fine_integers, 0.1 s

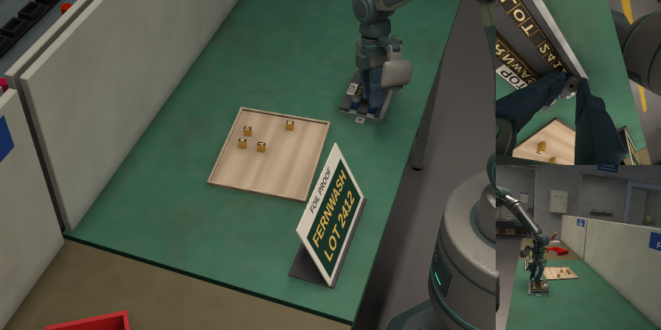R 293 -347 49, -9 22 -97, -37 90 24, 22. Base. Camera 547 1064 1225, 3 -71 -70, -100 -2 -3
29276,-34703,4921,6033,-30159,-3670,2224,0,0,0

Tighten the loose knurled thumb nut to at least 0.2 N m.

29457,-34608,4848,2723,-30827,-3793,1233,-9,19,5
